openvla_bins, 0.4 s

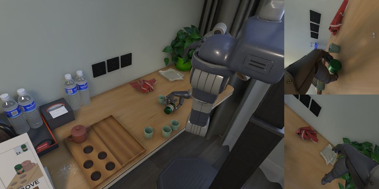R 320 -230 1128, -4 79 61, -72 -44 53, 96, tips 15 -12 123, 21 106 124, 4 106 125, -13 107 122, -28 104 102. L 172 74 1059, -53 83 18, 80 56 -24, 40, tips 15 -17 125, 24 -72 126, 6 -72 126, -10 -40 66, -22 -39 59. Base. Camera 1472, 4 -79 -61

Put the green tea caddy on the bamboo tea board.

128 128 128 128 128 128 255 128 128 128 128 128 128 128 128 128 128 128 128 128 128 128 128 127 127 128 128 128 61 129 111 123 126 136 126 127 136 125 128 128 126 129 127 126 128 128 128
